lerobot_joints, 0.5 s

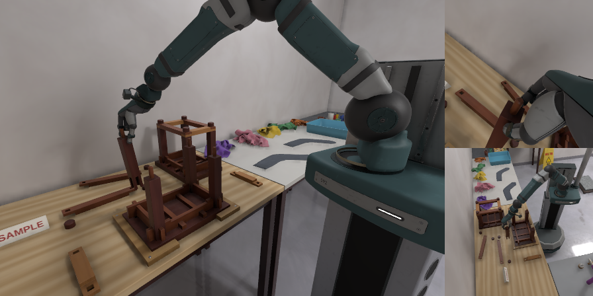R joints 51 39 86 15 21, 515 -516 1061, 23 6 -97, 39 -92 4, 15, tips 14 27 124, 15 68 125, 6 45 63. Torso joints 701. Base. Camera 558 243 1267, -45 -83 -33, -88 47 0
{"j1.pos": 50.7, "j2.pos": 38.6, "j3.pos": 85.9, "j4.pos": 14.5, "j5.pos": 20.6, "grip.pos": 16, "thumb_x.pos": 14.3, "thumb_y.pos": 26.5, "thumb_z.pos": 124.1, "index_x.pos": 14.7, "index_y.pos": 68.4, "index_z.pos": 125.0, "middle_x.pos": 6.3, "middle_y.pos": 45.4, "middle_z.pos": 62.8, "t1.pos": 700.7, "forward.pos": 0.0, "left.pos": 0.0, "turn_left.pos": 0.0}

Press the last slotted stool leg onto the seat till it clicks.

{"j1.pos": 46.7, "j2.pos": 28.3, "j3.pos": 105.7, "j4.pos": 1.4, "j5.pos": 35.9, "grip.pos": 0, "thumb_x.pos": 15.5, "thumb_y.pos": 38.6, "thumb_z.pos": 121.1, "index_x.pos": 16.5, "index_y.pos": 56.5, "index_z.pos": 122.1, "middle_x.pos": 6.3, "middle_y.pos": 45.5, "middle_z.pos": 62.9, "t1.pos": 700.7, "forward.pos": 0.0, "left.pos": 0.0, "turn_left.pos": 0.0}
